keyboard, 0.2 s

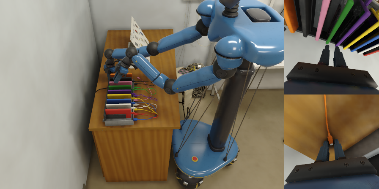R -257 1152 1418, -4 100 -5, 83 1 -56, 20. L -187 984 1201, -50 86 -11, 24 1 -97, 18. Base. Camera 1915, -1 68 73, 100 1 0

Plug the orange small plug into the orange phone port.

R> x20
